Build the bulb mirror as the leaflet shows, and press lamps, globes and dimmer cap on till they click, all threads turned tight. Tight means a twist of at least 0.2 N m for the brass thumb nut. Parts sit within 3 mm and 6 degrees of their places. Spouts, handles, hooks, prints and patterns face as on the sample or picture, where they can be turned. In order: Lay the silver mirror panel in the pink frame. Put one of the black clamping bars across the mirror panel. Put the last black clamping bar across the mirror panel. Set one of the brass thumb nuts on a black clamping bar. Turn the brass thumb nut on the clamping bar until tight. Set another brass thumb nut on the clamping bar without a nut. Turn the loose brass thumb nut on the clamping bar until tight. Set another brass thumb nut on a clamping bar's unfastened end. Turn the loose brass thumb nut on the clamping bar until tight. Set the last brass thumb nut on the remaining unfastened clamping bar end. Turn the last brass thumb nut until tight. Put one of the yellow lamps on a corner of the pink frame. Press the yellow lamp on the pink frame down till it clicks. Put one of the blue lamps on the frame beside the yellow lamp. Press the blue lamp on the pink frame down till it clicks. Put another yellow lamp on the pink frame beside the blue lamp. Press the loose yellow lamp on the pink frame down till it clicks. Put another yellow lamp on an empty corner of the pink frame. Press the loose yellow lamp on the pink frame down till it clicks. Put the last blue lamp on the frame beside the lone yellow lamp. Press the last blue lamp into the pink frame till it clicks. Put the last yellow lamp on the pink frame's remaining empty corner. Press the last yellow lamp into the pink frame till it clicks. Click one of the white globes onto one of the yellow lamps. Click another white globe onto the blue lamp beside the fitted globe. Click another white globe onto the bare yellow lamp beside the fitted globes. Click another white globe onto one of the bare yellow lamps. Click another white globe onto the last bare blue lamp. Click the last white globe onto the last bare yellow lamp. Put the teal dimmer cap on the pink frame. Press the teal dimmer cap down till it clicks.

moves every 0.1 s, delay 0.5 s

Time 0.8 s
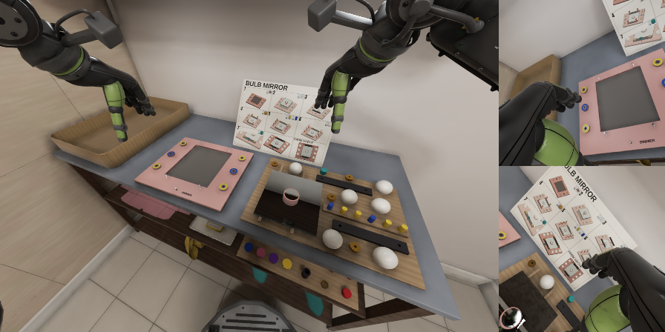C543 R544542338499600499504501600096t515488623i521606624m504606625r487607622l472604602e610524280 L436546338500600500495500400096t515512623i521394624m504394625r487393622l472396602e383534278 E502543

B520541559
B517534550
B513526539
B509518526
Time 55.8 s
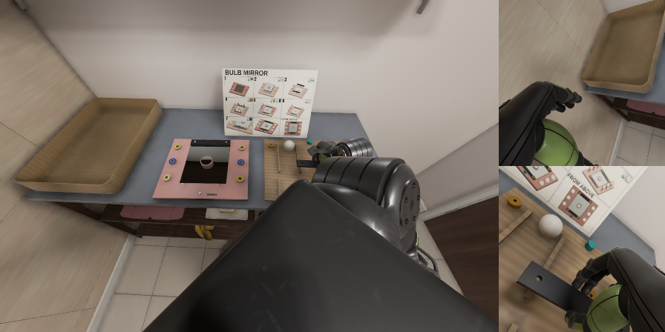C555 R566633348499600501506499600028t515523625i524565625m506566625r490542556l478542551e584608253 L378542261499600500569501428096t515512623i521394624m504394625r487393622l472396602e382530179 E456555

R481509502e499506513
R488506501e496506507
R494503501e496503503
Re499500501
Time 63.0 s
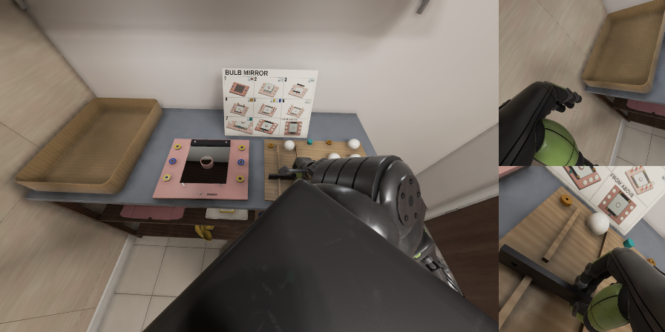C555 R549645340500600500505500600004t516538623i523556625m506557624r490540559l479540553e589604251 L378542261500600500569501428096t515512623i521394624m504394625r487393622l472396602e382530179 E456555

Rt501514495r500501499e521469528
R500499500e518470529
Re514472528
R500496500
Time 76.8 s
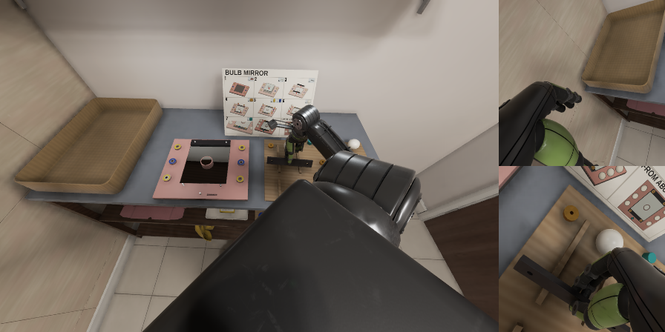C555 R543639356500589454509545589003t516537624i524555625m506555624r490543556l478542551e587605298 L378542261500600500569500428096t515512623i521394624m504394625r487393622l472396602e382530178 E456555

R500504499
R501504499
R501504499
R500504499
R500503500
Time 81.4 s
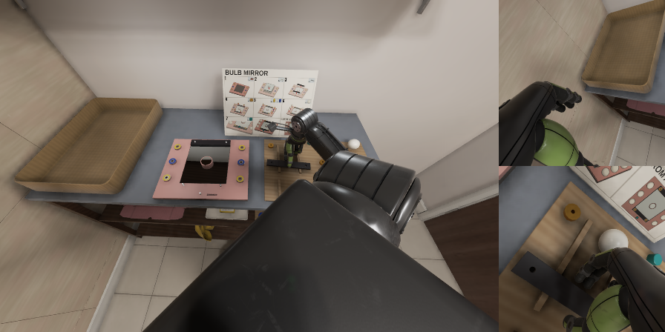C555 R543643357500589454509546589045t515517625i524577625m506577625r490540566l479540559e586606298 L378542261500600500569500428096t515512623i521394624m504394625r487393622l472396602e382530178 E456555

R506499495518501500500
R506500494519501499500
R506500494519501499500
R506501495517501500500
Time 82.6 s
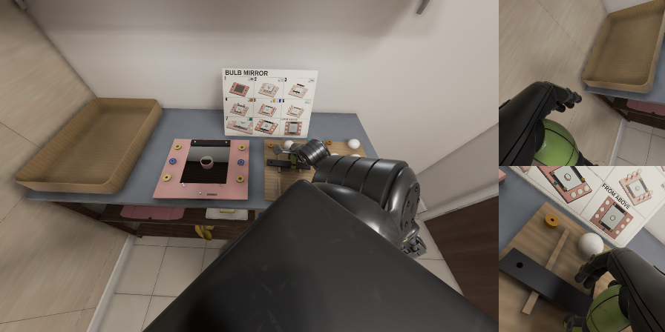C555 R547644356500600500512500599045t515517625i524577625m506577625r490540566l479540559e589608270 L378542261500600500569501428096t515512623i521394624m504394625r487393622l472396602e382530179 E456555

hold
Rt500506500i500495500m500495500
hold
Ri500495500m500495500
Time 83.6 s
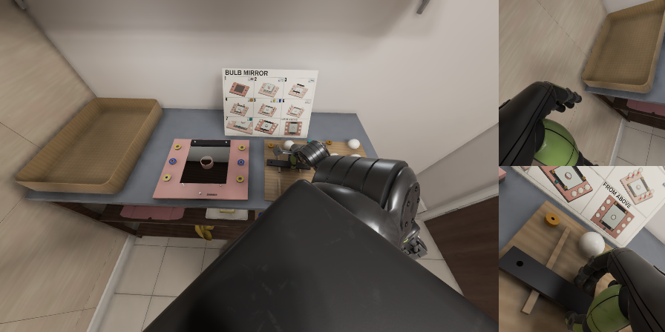C555 R547645356500600500511500599035t515522625i524572625m506572625r490540566l479540559e589608270 L378542261500600500569501428096t515512623i521394624m504394625r487393622l472396602e382530178 E456555

Rt501520494i499491498m500491497
Ri499491498m500491497r500500497
Ri499490498m500490497r500500497l501501498
Rl501501498
Rr500500497l501501498
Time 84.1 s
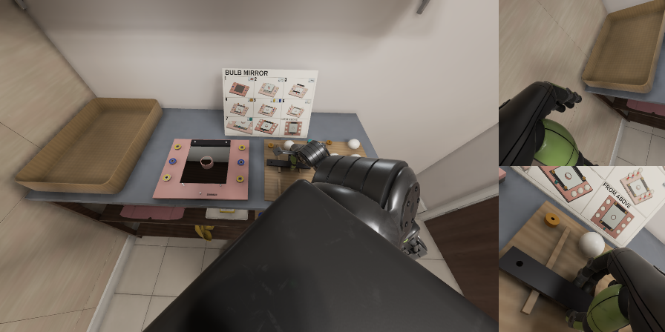C555 R547645356500600500511500599030t515524625i524568625m506569626r490540566l479540559e589608270 L378542261500600500569501428096t515512623i521394624m504394625r487393622l472396602e382530178 E456555

Rr500500497l500500498
hold
Rt502518495r500501497l500500498
R498498499
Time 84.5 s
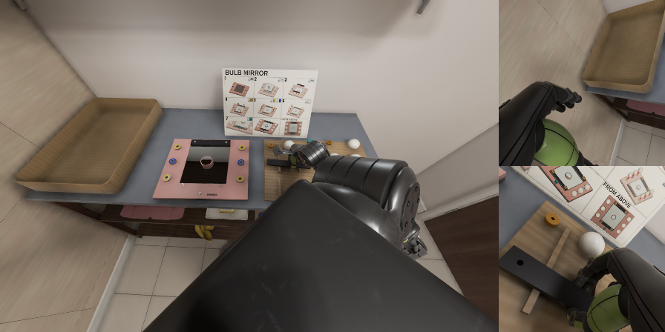C555 R547645356500600500511500599027t515526624i524568625m507568625r490540562l479540556e589608270 L378542261500600500569501428096t515512623i521394624m504394625r487393622l472396602e382530178 E456555

R495494499
R487488497r499501499l500501499
R477481494
R467478495500499500500
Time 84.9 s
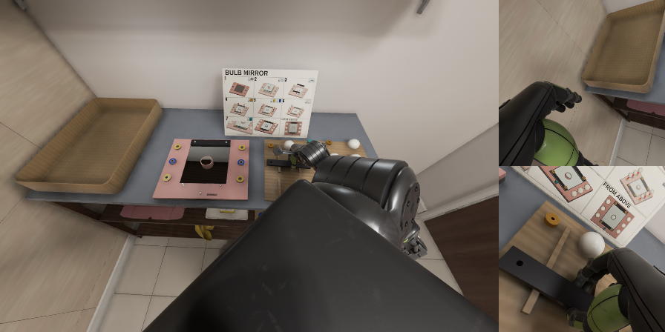C555 R547645356500600500511500599027t515526624i524568625m507568625r490540559l479541553e589608270 L378542261500600500569501428096t515512623i521394624m504394625r487393622l472396602e382530178 E456555

R460480499r500501499
R455485505500499500500
R452489513500498500500e469512544
R450493519500498500500e464510545
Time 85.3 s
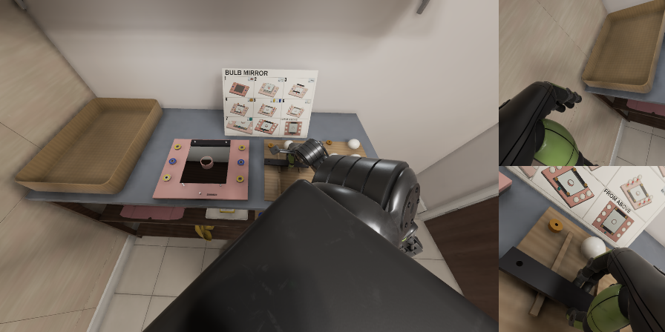C555 R543642355500600500511500599027t516526624i524568626m507568625r490542557l479541552e588609271 L378542261500600500569501428096t515512623i521394624m504394625r487393622l472396602e382530178 E456555

R450494521
R450494520500498501500
R450494519500498501500
R453495512
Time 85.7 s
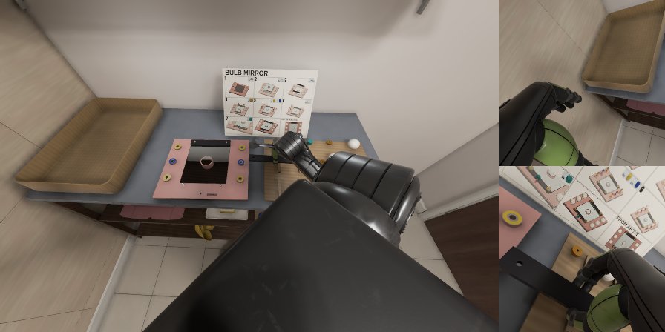C555 R525634356500600501510500599027t516526624i524568626m507568625r490542556l478542551e579615284 L378542261499600500569501428096t515512623i521394624m504394625r487393622l472396602e382530178 E456555

R456496500500498501500
R460499483
R464501468
R467502459501499500500e478507488
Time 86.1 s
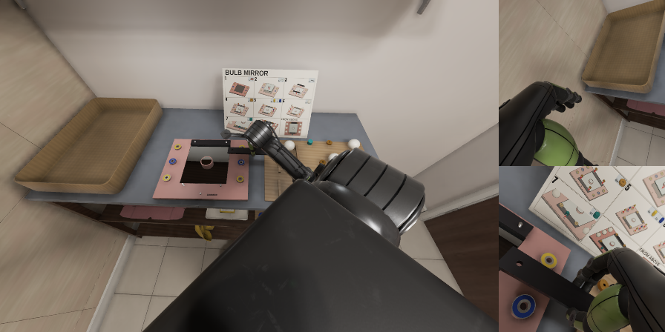C555 R503632365500600500508500600027t516526624i524568626m507568625r490543556l478542551e561619302 L378542261500600500569500428096t515512623i521394624m504394625r487393622l472396602e383530178 E456555

R468503456501498500500e479507487
R468504457500498501500e477507484
R468504458e475505483
R470505464500499500500
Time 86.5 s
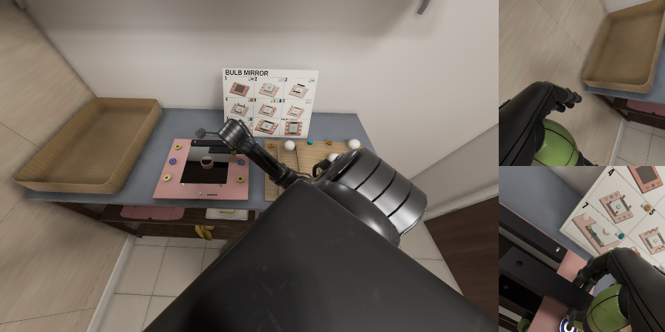C555 R484632363500600500506500600027t516526624i524568626m507568625r490543556l478542551e544620308 L378542261500600500569500428096t515512623i521394624m504394625r487393622l472396602e383530178 E456555

R473506472
R480506483499499500500
R488504492499499501500
R496502498
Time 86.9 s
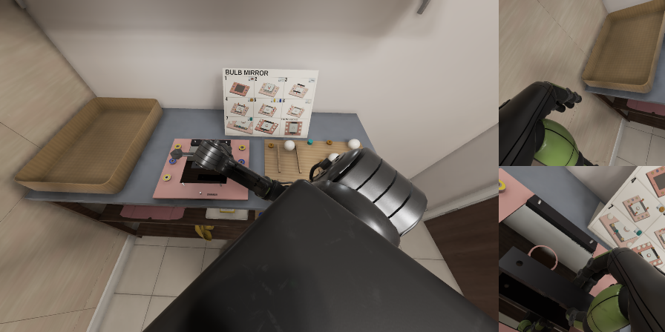C555 R470634344499600501504499600027t516526624i524568626m507568625r490543556l478542551e534623302 L378542261500600500569500428096t515512623i521394624m504394625r487393622l472396602e383530178 E456555

hold
hold
R501499500
hold
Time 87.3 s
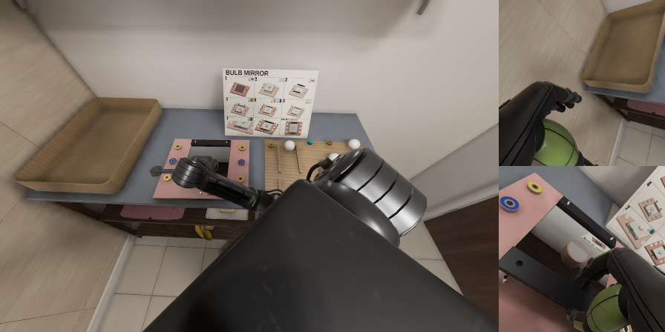C555 R459637334500600500503500600027t516526624i524568626m507568625r490543556l478542551e525624296 L378542261500600500569500428096t515512623i521394624m504394625r487393622l472396602e383530178 E456555

hold
hold
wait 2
R503499501
hold
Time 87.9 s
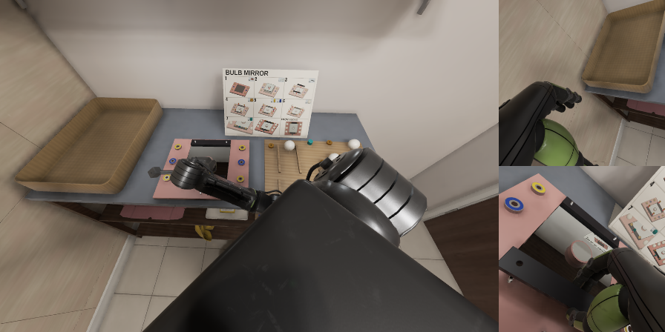C555 R458637334499600500503500600027t516526624i524568626m507568625r490543556l478542551e524624296 L378542261500600500569500428096t515512623i521394624m504394625r487393622l472396602e383530178 E456555

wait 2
R501500498
R502502496500500501500
R502504494500500502500
R502505493
R501504494500500502500
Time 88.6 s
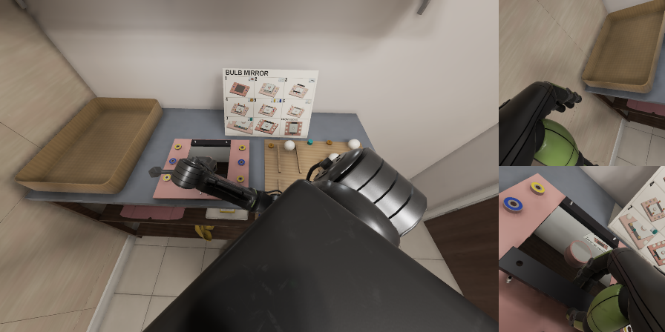C555 R458637334499600500503500600027t516526624i524568626m507568625r490543556l478542551e525624296 L378542261500600500569500428096t515512623i521394624m504394625r487393622l472396602e383530178 E456555

R501502496
hold
hold
hold
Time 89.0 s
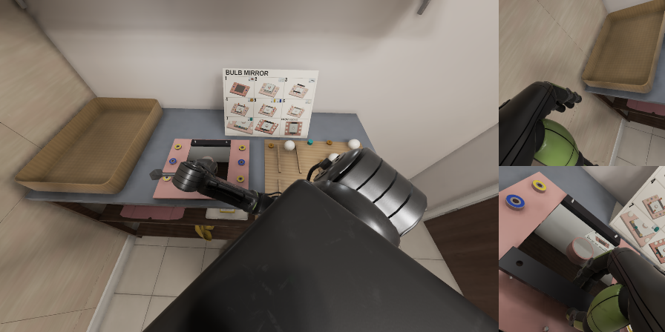C555 R458639332497600500503500600027t516526624i524568626m507568625r490543556l478542551e526625294 L378542261500600500569500428096t515512623i521394624m504394625r487393622l472396602e383530178 E456555

R501500500500501500500
R501502500
R502503500
R502504500
R501504501
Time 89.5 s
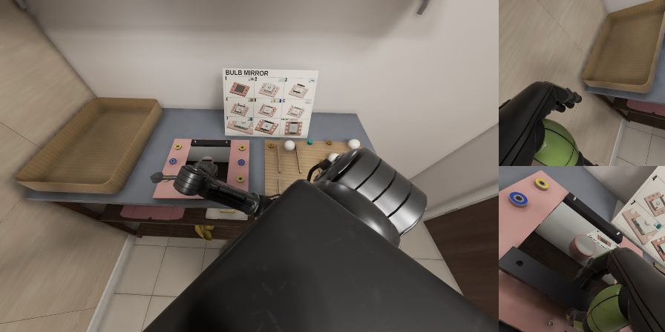C555 R458640331496600500503500600027t516526624i524568626m507568625r490543556l478542551e527625293 L378542261500600500569500428096t515512623i521394624m504394625r487393622l472396602e383530178 E456555

R501505500
R502505500
R502504500
R501504500
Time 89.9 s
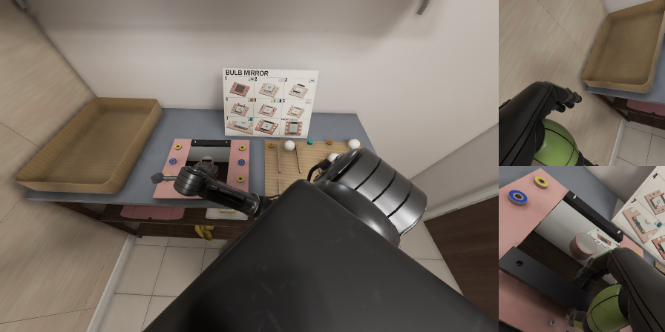C555 R458641331496600500504500600027t516526624i524568626m507568625r490543556l478542551e527625292 L378542261500600500569500428096t515512623i521394624m504394625r487393622l472396602e383530178 E456555

R501505500
R501504500
R501499500
hold
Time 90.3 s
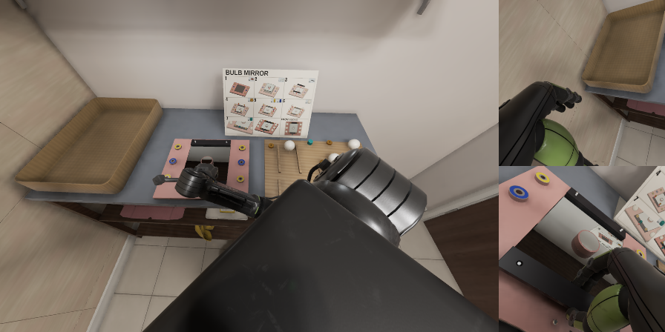C555 R458644331496600500503500600027t516526624i524568626m507568625r490543556l478542551e528626292 L378542261500600500569500428096t515512623i521394624m504394625r487393622l472396602e383530178 E456555

hold
hold
hold
hold
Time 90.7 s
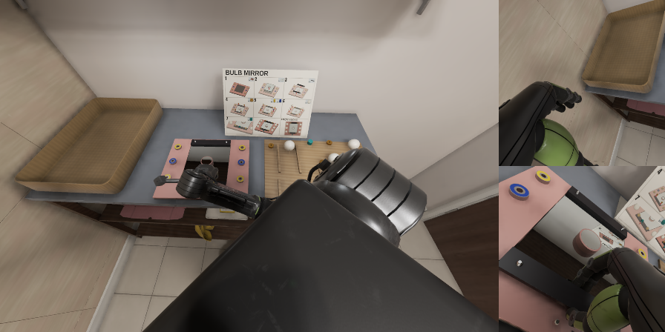C555 R458645331496600501504500600027t516526624i524568626m507568625r490543556l478542551e529626292 L378542261500600500569501428096t515512623i521394624m504394625r487393622l472396602e383530179 E456555

Rt501513497i499493498m499493497
Rt500505499i500498499m500497499
R502499500t500499500i500501500m500501500
Rt500497500i500503500m500503500
Rt500495500i500505500m500505500
Rt500495500i500505500m500506500r500500503l500499501
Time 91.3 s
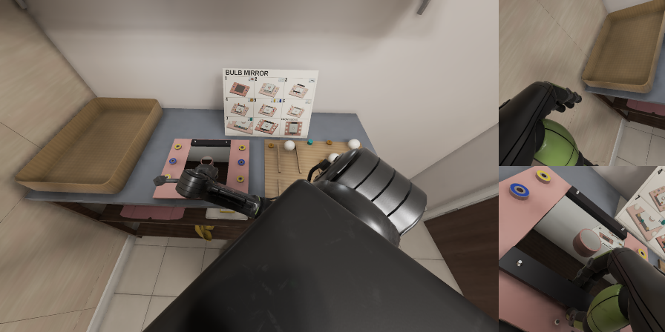C555 R458645331496600500504500600027t516526624i524568626m507568625r490543556l478542551e528626291 L378542261500600500569500428096t515512623i521394624m504394625r487393622l472396602e383530178 E456555

Rt500497500m500504500r500499504l501498505
Ri500501500m500501500r500498507l500499504
Rt499500500r500499504l500499503
R501494500r500501503l500500502
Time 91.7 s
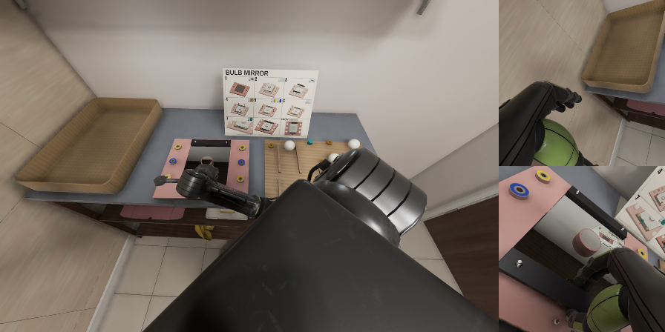C555 R458645331496600500503500600031t516524624i524569625m507569625r490543556l478542551e529626291 L378542261500600500569500428096t515512623i521394624m504394625r487393622l472396602e383530178 E456555

R502487502r500500502
R506482512500498500500r500500502l500500502
R510482522500497500500t500501500i500499500r500499503l501499503
R515487535500496499500t501506499i500497499m500497499r500499501l501499502
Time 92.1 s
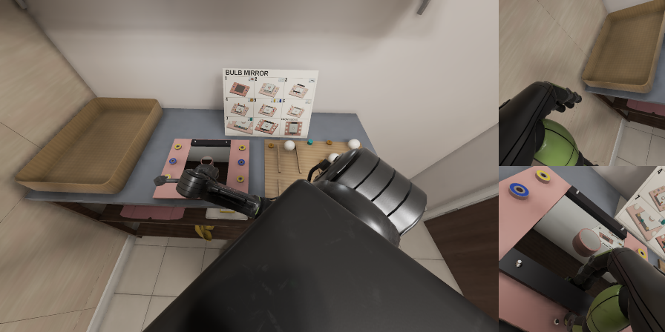C555 R458645331496600500504500600040t516520624i524574625m507575625r490541560l479540555e529626291 L378542261500600500569500428096t515512623i521394624m504394625r487393622l472396602e383530178 E456555

R519493544500495499500t500501500i500499500m500499500r500499501
R520496548500495500500t500507499i499497500m500497500r500500499
R520495548500495500500t500499500i500501500m500501500r500500501e519490526
R520495548500494500500i500499500m500499500e519488527
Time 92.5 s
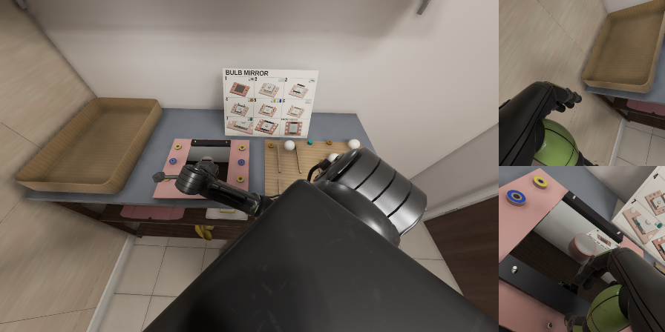C555 R459640333496600500502500600040t515520624i524574625m507574625r490541564l478540557e528625294 L378542261500600500569500428096t515512623i521394624m504394625r487393622l472396602e383530178 E456555

R521496548500494500500i500501500
R521496547501495500500
R523497545501495500500
R529498535500495500500
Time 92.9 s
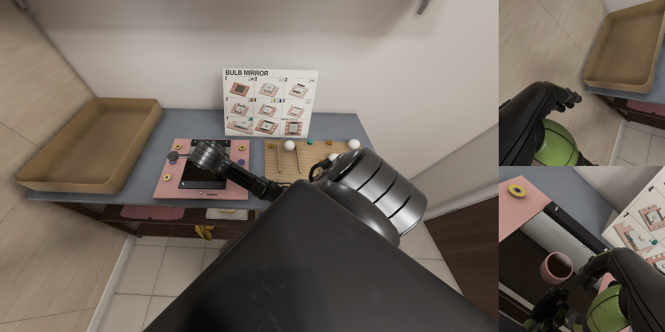C555 R466637351497600500495500600035t515523624i524572625m507572625r490540565l479539559e533623303 L378542261500600500569500428096t515512623i521394624m504394625r487393622l472396602e383530178 E456555

R537499524500495500500m500501500
R545502511501495500500
R551503502501495500500
R553503498501495499500
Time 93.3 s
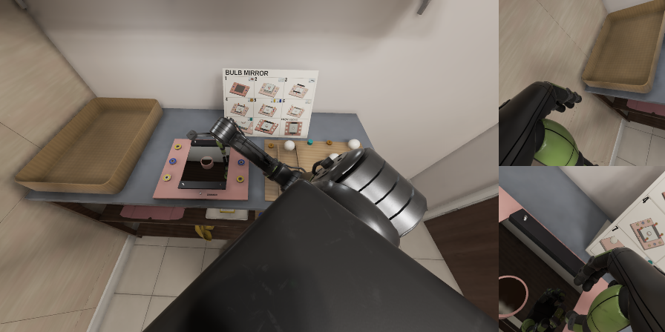C555 R475635372498600500487500599035t515522624i523572625m507571625r490540566l479539559e541617314 L378542261500600500569500428096t515512623i521394624m504394625r487393622l472396602e383530178 E456555

R554504498500495499500
R552505499500495499500
R549505501500495500500
R541506504500496500500
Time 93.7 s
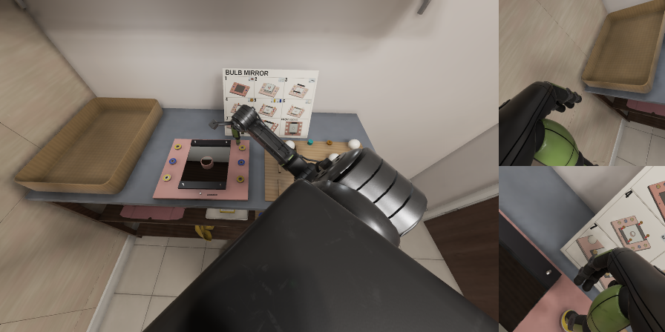C555 R490635383499600500479500598035t515522624i523572625m507572625r490540566l479539559e554614316 L378542261500600500569500428096t515512623i521394624m504394625r487393622l472396602e383530178 E456555

R531506506
R518505505500499499500
R508503503
R503501501
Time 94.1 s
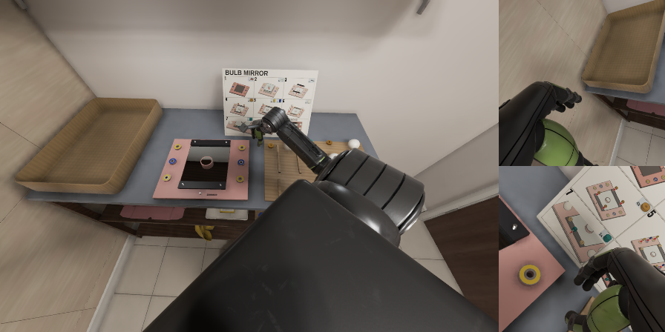C555 R513637382500600500471500596035t515522624i523572625m507572625r490540566l479539559e574610309 L378542261500600500569501428096t515512623i521394624m504394625r487393622l472396602e382530178 E456555

hold
hold
hold
hold
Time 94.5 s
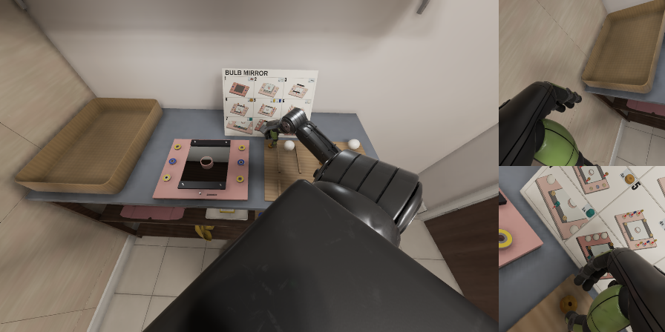C555 R526640385500600500467500594035t515522624i523572625m507572625r490540566l479539559e582606304 L378542261500600500569500428096t515512623i521394624m504394625r487393622l472396602e382530178 E456555

hold
R499499498
hold
hold
R500498499
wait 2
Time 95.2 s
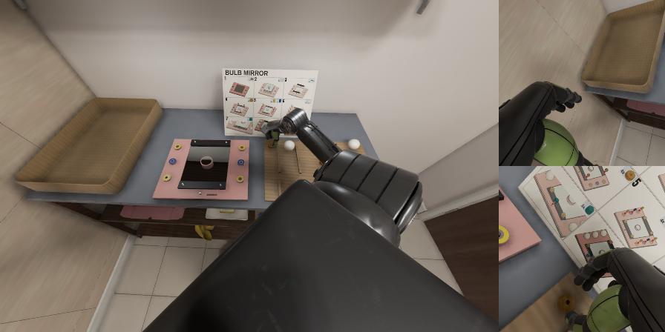C555 R527640385500600500467500594035t515522624i523572625m507572625r490540566l479539559e582606304 L378542261500600500569500428096t515512623i521394624m504394625r487393622l472396602e382530178 E456555

R500501499
R500502499
R501503499
R501504499
R501505499500499501500
R500504499
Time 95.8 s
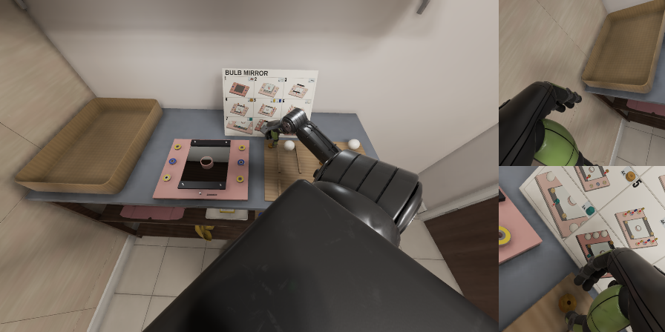C555 R527640385500600500467500594035t515522624i523572625m507572625r490540566l479539559e582606304 L378542261500600500569500428096t515512623i521394624m504394625r487393622l472396602e382530178 E456555

R500504498
R500503499
R501504499
R501504499
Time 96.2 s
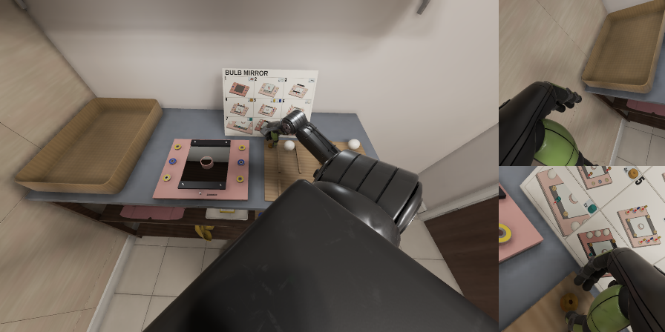C555 R527642385500600500467500594035t515522624i523572625m507572625r490540566l479539559e582606303 L378542261500600500569500428096t515512623i521394624m504394625r487393622l472396602e382530178 E456555

R500504499
R500504499
R500504499
R501504499
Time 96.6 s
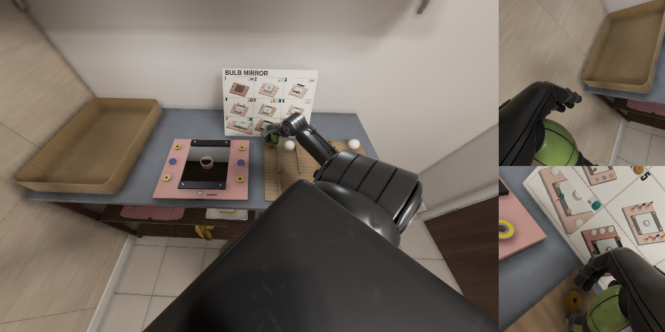C555 R527644385499600500466500594035t515522624i523572625m507572625r490540566l479539559e582607303 L378542261500600500569500428096t515512623i521394624m504394625r487393622l472396602e382530178 E456555

R501503499
R500499499
hold
hold
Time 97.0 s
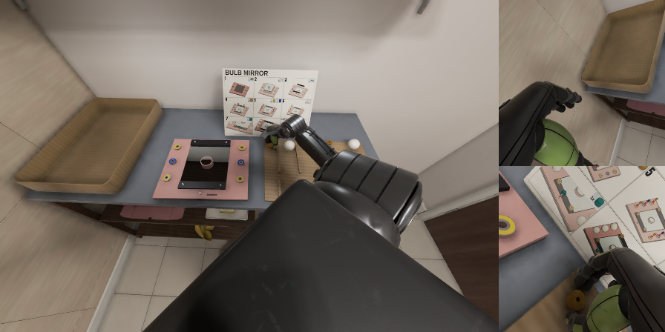C555 R526646385499600500466500594035t515522624i523572625m507572625r490540566l479539559e581608302 L378542261500600500569500428096t515512623i521394624m504394625r487393622l472396602e382530178 E456555

hold
R501499499
hold
Rt500504500i500496500m500496500
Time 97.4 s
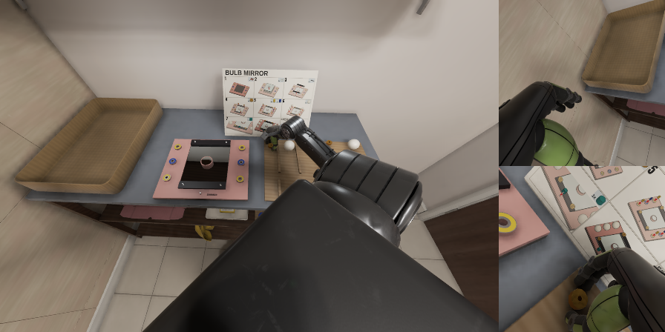C555 R527647385499600500466500594035t515522624i523572625m507572625r490540566l479539559e581608302 L378542261500600500569501428096t515512623i521394624m504394625r487393622l472396602e382531178 E456555

hold
R501498499i500496500m500496500
Rt500503500i500496500m500496500
Rt500503500i500496500m500496500
Ri500496500m500496500
Rt499503500i500496500m500495500
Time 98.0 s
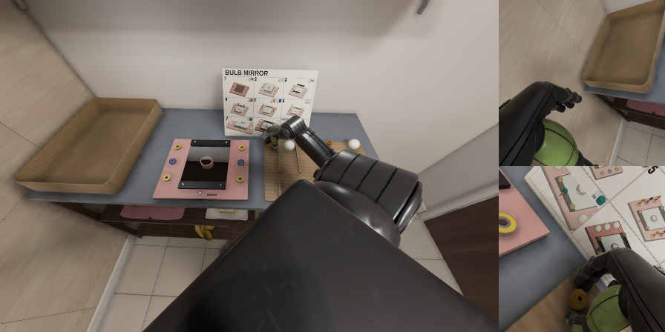C555 R527647385499600500466500594034t515522624i523571625m507572625r490540566l479539559e581608302 L378542261500600500569500428096t515512623i521394624m504394625r487393622l472396602e382530178 E456555

Rt499499500i500495500m500501500
Rt500501500i500499500m500499500
Rt501507499i500499499m500497499r500500499
Rt502511498i500498499m500495499r500500497l500500497
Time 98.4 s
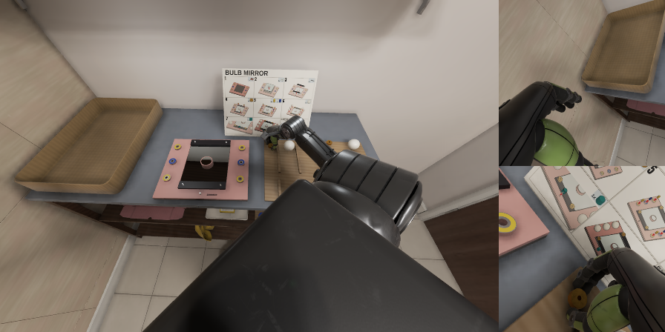C555 R527647384499600500466500594025t516527624i523566625m507566625r490540566l479539559e581608302 L378542261500600500569500428096t515512623i521394624m504394625r487393622l472396602e382530178 E456555

Rt501506499i500499499m500498499l501500497
Rt501506498i499497499m499497498r500500497
Rt500507498i499496499m499496498r500500497l501501498
Rr500500497l500500498
